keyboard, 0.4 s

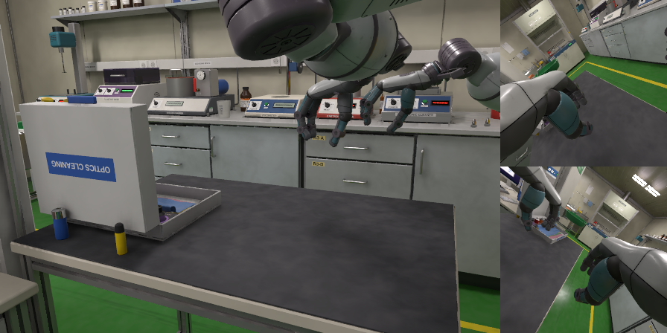R 356 169 1113, -33 94 11, -89 -35 30, 46, tips 21 25 153, 30 91 155, 6 91 155. L 170 172 965, -13 98 12, 74 18 -65, 45, tips 21 -26 153, 30 -91 155, 6 -91 155. Base. Camera 377, -1 25 97, 100 3 0

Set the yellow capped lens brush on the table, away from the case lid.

R> x1 B 3 33 -4.0
